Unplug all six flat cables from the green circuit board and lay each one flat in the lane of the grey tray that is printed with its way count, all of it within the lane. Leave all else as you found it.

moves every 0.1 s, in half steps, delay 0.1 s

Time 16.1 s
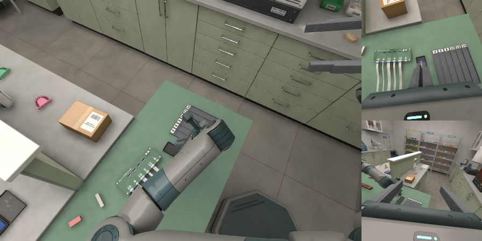C562 R584580350407529522523498597128e684634355 L506676323460588525553500585006e478613242

L562500587501494502500
R503498497 L546516570
L529536555
L506558539
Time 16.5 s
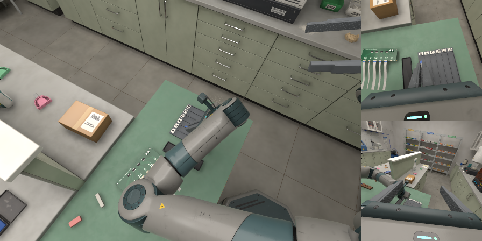C562 R584580350407529522523498597128e684634355 L516676338458588523548501588006e487625261

L486570529
L475572522
L473568518
L478562513
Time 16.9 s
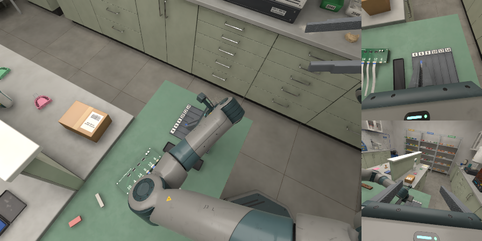C562 R584580350407529522523498597128e684634355 L515687345457588523548501588006e491629264

L485552509
L493532504
L498514501
hold
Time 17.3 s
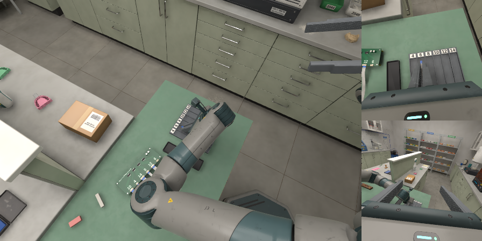C562 R584580350407529522522498597128e684634355 L512697347458588523548500588006e492631262

hold
hold
L502498499500500500510
hold
hold
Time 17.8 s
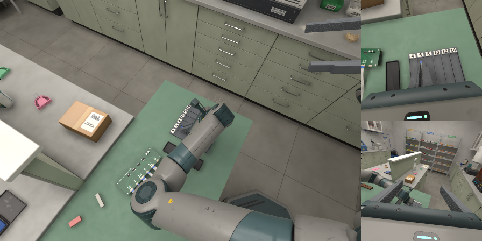C562 R584580349407529522522498597128e684634355 L512698347458588523548500588015e492631262

hold
hold
hold
L508476494500500500505
L512454487
